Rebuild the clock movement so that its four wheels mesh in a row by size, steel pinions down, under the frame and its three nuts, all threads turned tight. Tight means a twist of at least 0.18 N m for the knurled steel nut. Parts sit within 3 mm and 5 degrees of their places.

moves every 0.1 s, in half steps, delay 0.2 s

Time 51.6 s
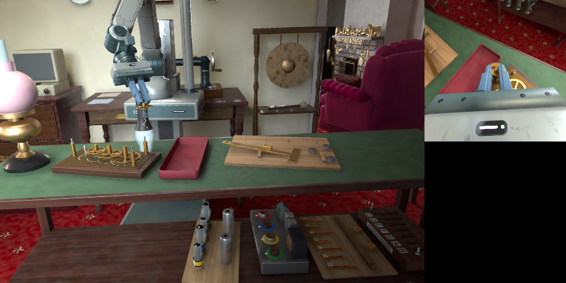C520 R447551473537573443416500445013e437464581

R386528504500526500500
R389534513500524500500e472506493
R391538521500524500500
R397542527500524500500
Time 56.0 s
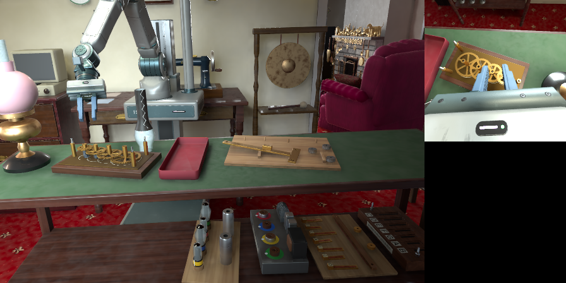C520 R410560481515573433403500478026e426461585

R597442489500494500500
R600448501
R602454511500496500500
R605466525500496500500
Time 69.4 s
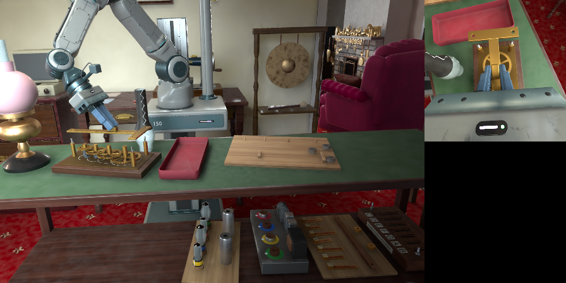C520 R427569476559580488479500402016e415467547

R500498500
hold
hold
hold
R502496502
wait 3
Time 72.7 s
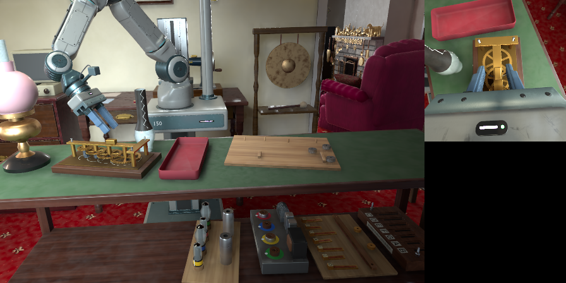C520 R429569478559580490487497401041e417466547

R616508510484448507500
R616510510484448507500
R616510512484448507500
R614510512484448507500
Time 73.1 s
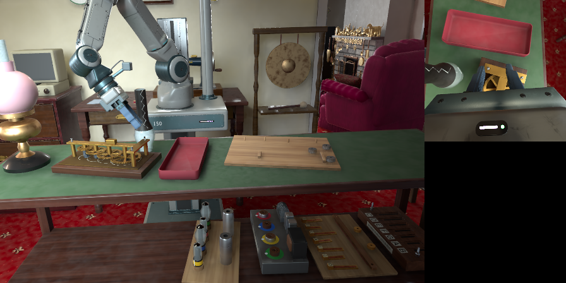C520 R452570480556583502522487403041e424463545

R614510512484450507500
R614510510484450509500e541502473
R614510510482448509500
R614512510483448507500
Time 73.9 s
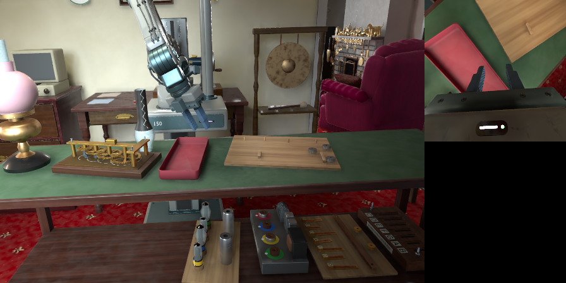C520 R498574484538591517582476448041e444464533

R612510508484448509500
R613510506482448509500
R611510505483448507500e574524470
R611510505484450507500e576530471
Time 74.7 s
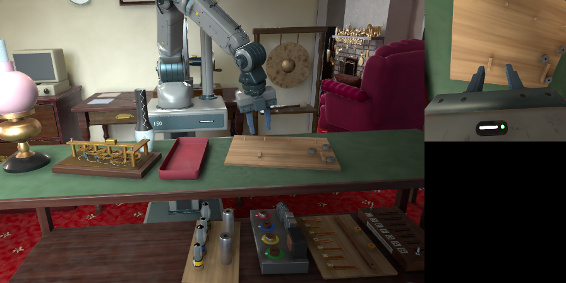C520 R544579487514598515596483521041e475474521

R611522503484450507500
R611524503482450509500
R601522504484452507500
R589520503487458506500
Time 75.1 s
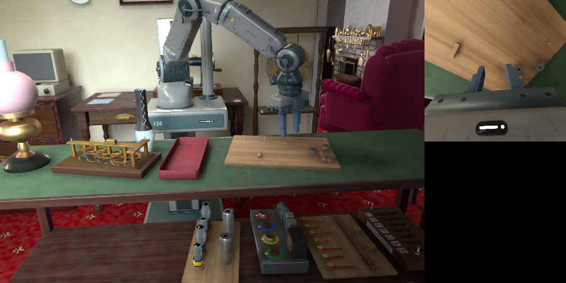C520 R567583488504600507583493555041e495484520

R559514500491472503500e546538502
R532508502494486501500e524522500
R510500500
R502500500498498500500
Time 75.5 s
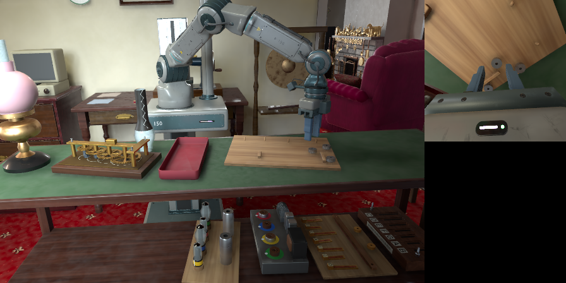C520 R580586488500600501569499572041e506492520

hold
R498500500500500500500
R500502500
R500522498
R498542498
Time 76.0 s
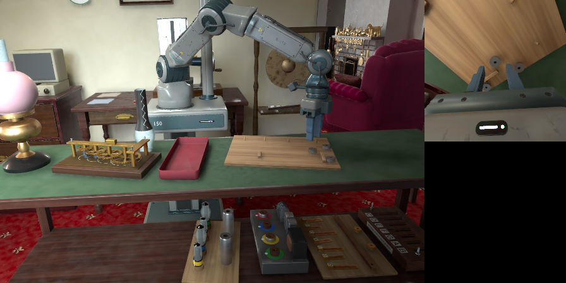C520 R581586488500600500569500573041e507493520

R498546498
R500536500
R500526502
R500522502
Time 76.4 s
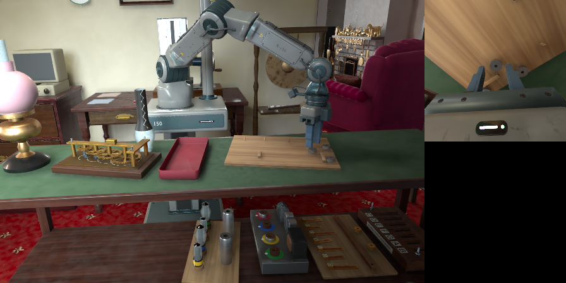C520 R581593488500600500569500573041e508497519

hold
R500504500
hold
R500500500500500500460
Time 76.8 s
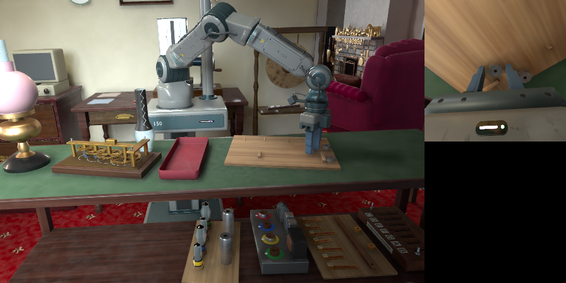C520 R581597488500600500569500573041e509498518

hold
hold
hold
hold
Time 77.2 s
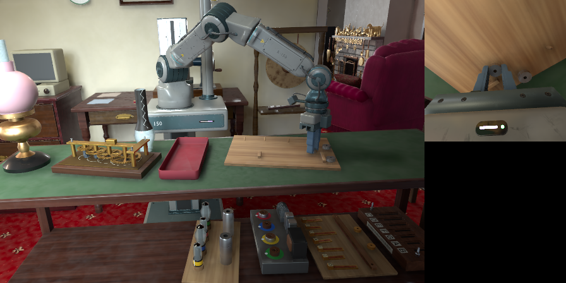C520 R581597488500600500569500573023e509498518

hold
R498470500
R498438500
R500412500
R498408500
R489408496
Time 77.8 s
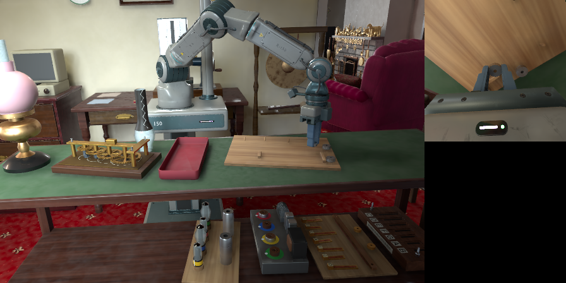C520 R581587488500600500569500573023e507493520

R473412493500498500500e464458508
R445428488500484500500
R422446484502468500500
R400468482502456500500
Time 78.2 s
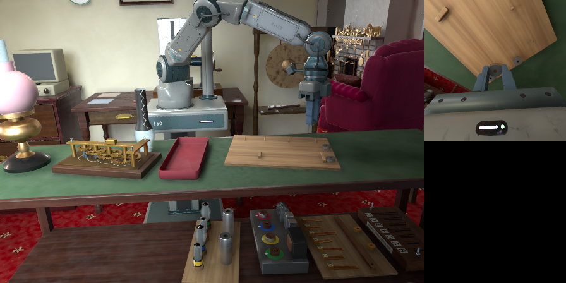C520 R575569487500600500566500575023e500484523

R390486481500452500500
R386498480500450500500
R386498478500448500500
R386498478502448500500
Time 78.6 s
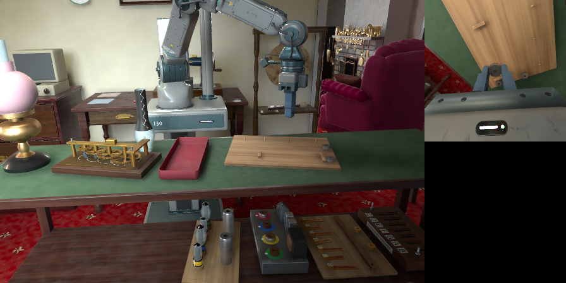C520 R554565483501600500538500592023e482475523

R386498478502450500500e413482501
R388498480500450500500e412486503
R388498478500450500500
R388498478500450500500
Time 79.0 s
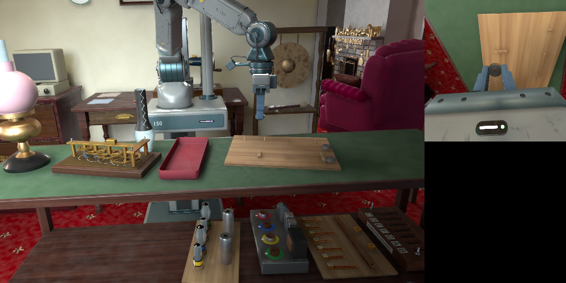C520 R531565478501600500503500600023e464470523

R386500478500450500500
R386500480500450500500
R388498480500450502500
R388498478500448502500e420506514
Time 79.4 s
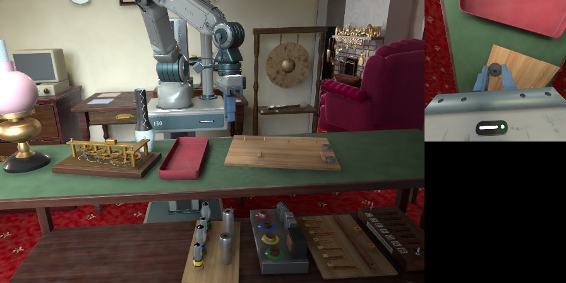C520 R508565474501600500468500595023e448469526

R388498478500448500500
R386500478500450500500
R386500480500450500500
R388502480500450500500
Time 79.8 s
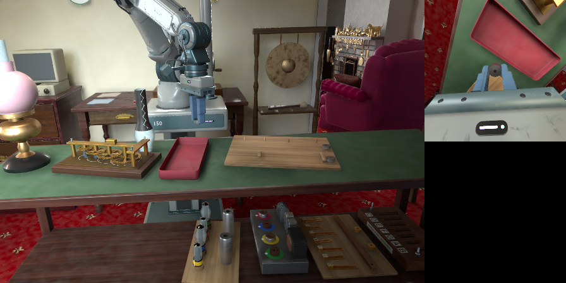C520 R485565470500600500437500578023e432470530

R386506478500450500500
R388510478500448500500e428532516
R390512479500450500500e429536514
R398512480500454500500e437536513
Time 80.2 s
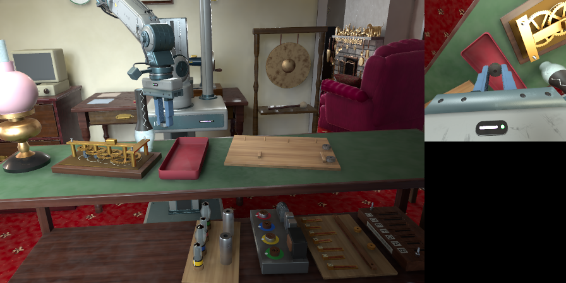C520 R462566465500600500414500551023e417475534

R411510484500460500500
R441508490500472502500
R468504494500484502500
R488502498
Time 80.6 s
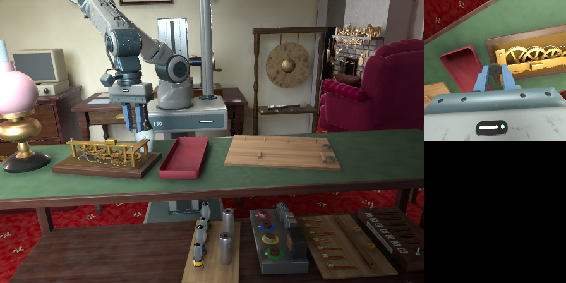C520 R444568462500600500403500525023e406481536

hold
R500500500
hold
hold
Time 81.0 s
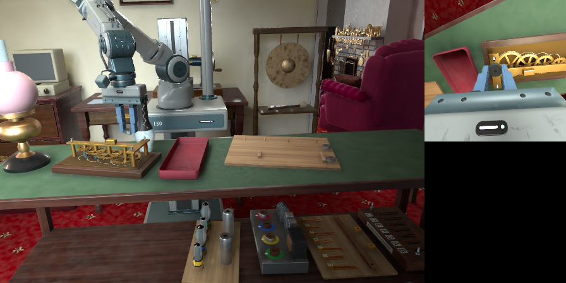C520 R443568462500600500403500523023e406481536

hold
R501514496
R501528494
R501534494
R501528496
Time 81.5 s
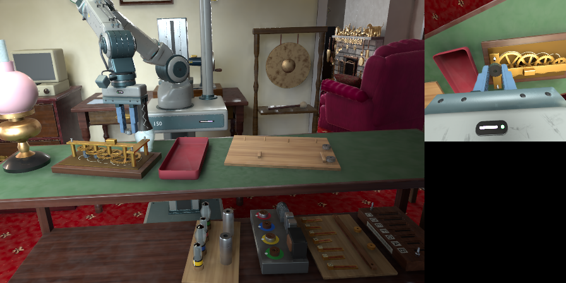C520 R443570461500600500403500523023e406482535

R500522498
R502518500
R502514502
R501510504
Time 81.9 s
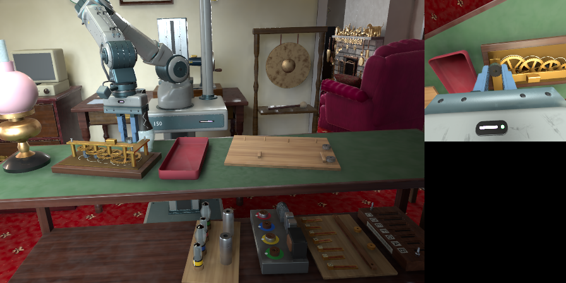C520 R443576461500600500403500523023e406485533

R501510504
R501510504
R500514502
R500516500
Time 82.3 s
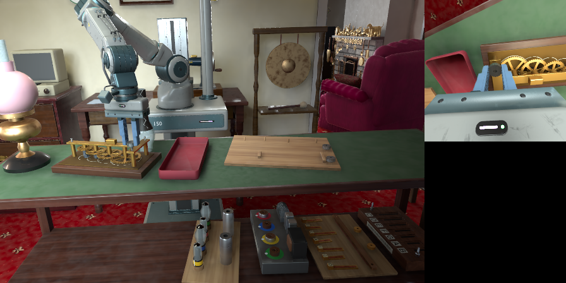C520 R443578461500600500403500523023e405485533

R498512500
R500506498
hold
hold
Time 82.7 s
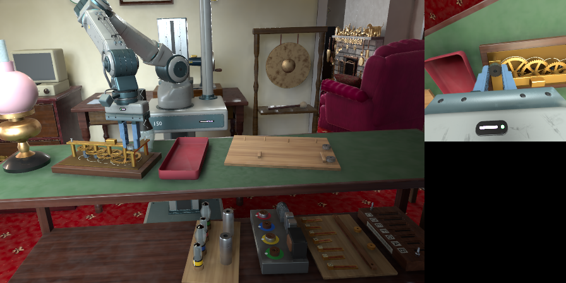C520 R443580461500600500403500523023e405486532

R500506498500544500500
R500506498500590500500e520480500
R500506498500614500500
R500506498500616500500
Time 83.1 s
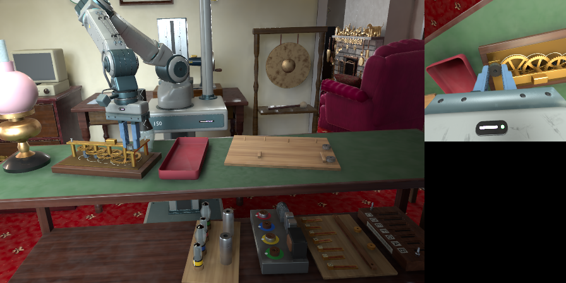C520 R443580461500600500413500549023e407483532

R500506498500618500500
R500506498500618500500
R500506498500618500500e539478497
R500506498500618500500
